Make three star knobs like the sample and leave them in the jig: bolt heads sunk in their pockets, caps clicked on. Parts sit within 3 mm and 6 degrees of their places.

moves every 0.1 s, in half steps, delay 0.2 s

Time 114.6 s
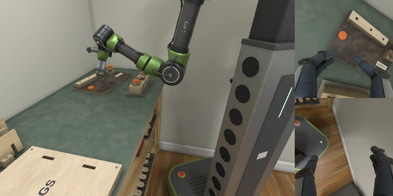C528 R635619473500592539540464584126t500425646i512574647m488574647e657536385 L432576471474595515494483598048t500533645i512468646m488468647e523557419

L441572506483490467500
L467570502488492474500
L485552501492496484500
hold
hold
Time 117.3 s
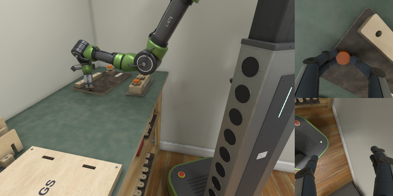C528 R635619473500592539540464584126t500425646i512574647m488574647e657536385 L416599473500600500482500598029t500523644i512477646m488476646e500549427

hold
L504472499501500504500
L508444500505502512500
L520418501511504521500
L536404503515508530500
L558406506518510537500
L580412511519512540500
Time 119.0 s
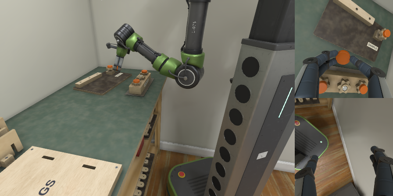C528 R635619473500592539540464584126t500425646i512574647m488574647e657536385 L462572482472593523508478597029t500523644i512477646m488476646e544559412

L615508526469514466500
L605516524469512468500
L584532519472510472500
L561544513476506480500
L535538509484504488500
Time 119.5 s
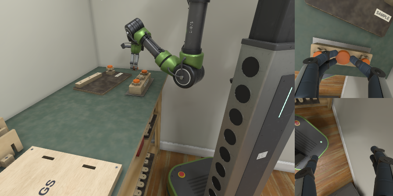C528 R635619473500592539540464584126t500425646i512574647m488574647e657536385 L483574487492599508514493599029t500523644i512477646m488476646e542559413

Lt500489497i500510497m500511497
hold
hold
hold
hold
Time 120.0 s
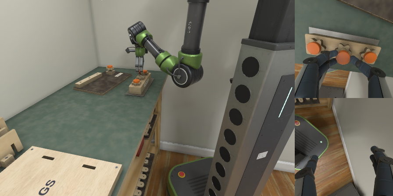C528 R635619473500592539540464584126t500425646i512574647m488574647e657536385 L489580488500600500516500599029t500523644i512477646m488477646e540559414

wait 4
L499502498
L499506498498500500500
L499510498
L498512500
L500514500
L500514500
L500514498
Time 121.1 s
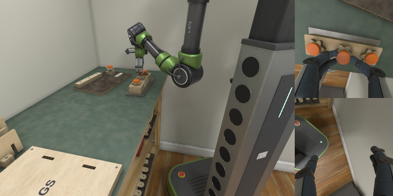C528 R635619473500592539540464584126t500425646i512574647m488574647e657536385 L489581488500600499516501599029t500523644i512477646m488477646e540559414

L500514498
L500514500
L500514500
hold
L500506498
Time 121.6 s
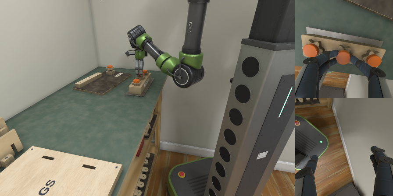C528 R635619473500592539540464584126t500425646i512574647m488574647e657536385 L489584488500600499516501599029t500523644i512477646m488477646e541559413

Lt500495499i500505499m500505499
Lt500499500i500501500m500501500
Lt500501500i500498500m500498500
L502500500t500502500i500497500m500497500
Lt500504500i500496500m500496500
hold
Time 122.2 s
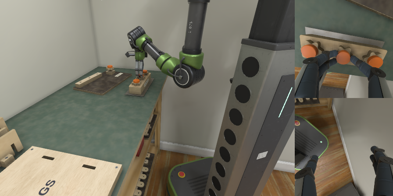C528 R635619473500592539540464584126t500425646i512574647m488574647e657536385 L489585488500600499516501599032t500525645i512476646m488475646e541559412

hold
Lt500502500i500498500
Lt500502500m500499500
hold
Li500499500
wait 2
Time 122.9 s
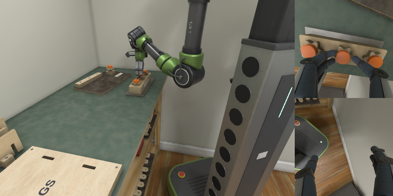C528 R635619473500592539540464584126t500425646i512574647m488574647e657536385 L489585488500600499516501599041t500530645i512471646m488471646e541559412

L500488500
L500478498t500497500i500504500m500504500
L500476498t500489500i500511500m500511500
L500480498502500499500t500497500i500502500m500502500
Lt500499500i500502500m500502500
Lt500498500i500501500m500501500
Lt500495499i500505499m500505499
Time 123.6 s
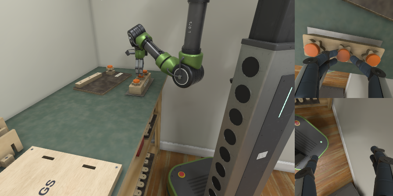C528 R635619473500592539540464584126t500425646i512574647m488574647e657536385 L489582488500600499516501599029t500524645i512477646m488477646e541559413

Lt500498500i500503500m500503500
Lt500492500i500510500m500510500
Lt500499500i500500501m500500501
Lt500495499i500503499m500503499
Lt500496500i500505500m500505500
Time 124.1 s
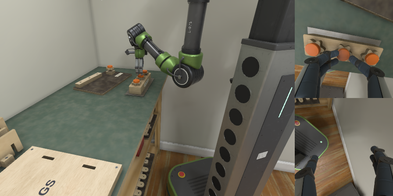C528 R635619473500592539540464584126t500425646i512574647m488574647e657536385 L489582488500600500516500599023t500521645i512480646m488481646e541559413

Lt500497501i500505500m500505500
Lt500497501
Lt500496501i500504500m500504500
Lt500497499i500503499m500503499
Lt500498500i500502500m500502500
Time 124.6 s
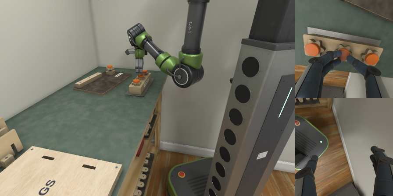C528 R635619473500592539540464584126t500425646i512574647m488574647e657536385 L489582488500600500516500599011t500515645i512487647m488487647e541559413

Lt500496498i500503499m500503499
L500502500t500501500i500499500m500499500
L500504500t500497499i500502499m500502499
L500508500t500501501i500499501m500499501
L500512500
L500514500
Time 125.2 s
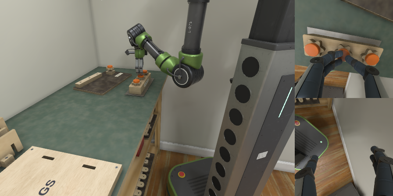C528 R635619473500592539540464584126t500425646i512574647m488574647e657536385 L489582488500600500516500599004t500511644i512490646m488490646e541559413

L500516498
L500520498
L500524500
Lt500501501
hold
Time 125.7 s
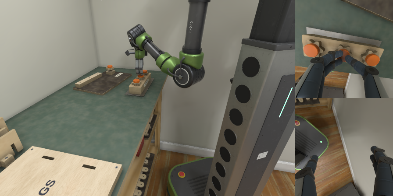C528 R635619473500592539540464584126t500425646i512574647m488574647e657536385 L489583488500600500516500599004t500511645i512490646m488490646e541559413

hold
L500510500t500502501
L500494500498500500500
L500472502503500503500
L497450505511500507500t500507502i500494501m500494501
L493436511521500515500t500514500i500487500m500487500
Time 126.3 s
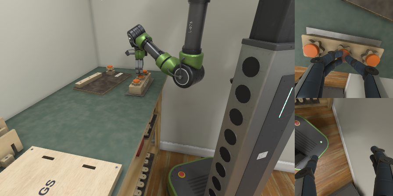C528 R635619473500592539540464584126t500425646i512574647m488574647e657536385 L488582488500600500516500599006t500512646i512489647m488489647e541559413

L491436512530500522500t500520500i500479500m500479500
L490442516537500526500t500518499i500481499m500480499
L487448519540500528500
L481450526542500529500
L478450532540500528500i500497500
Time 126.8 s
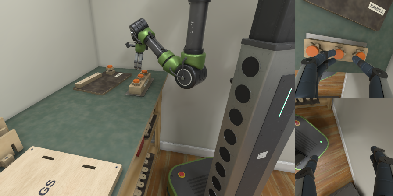C528 R635619473500592539540464584126t500425646i512574647m488574647e657536385 L487572491489598517517486597045t500532646i512470647m488470647e543559411

L472448538533500525500t500501500m500499500
L471450542526500519500
L477462534
L487478519509500506500
hold
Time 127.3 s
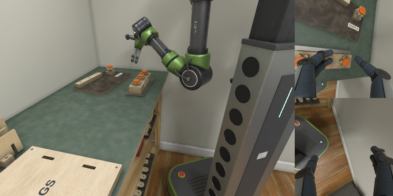C528 R635619473500592539540464584126t500425646i512574647m488574647e657536385 L481562498473588538521467592052t500535646i512466646m488465646e547558407

hold
hold
L500500500
hold
hold
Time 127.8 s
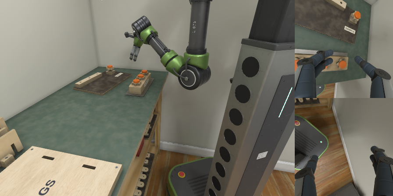C528 R635619473500592539540464584126t500425646i512574647m488574647e657536385 L480560500471587540522465591052t500535646i512466646m488465646e546559408

hold
hold
hold
hold
hold
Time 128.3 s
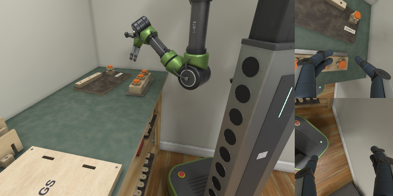C528 R635619473500592539540464584126t500425646i512574647m488574647e657536385 L480560500471587540522465591052t500535646i512466646m488465646e546559408

done
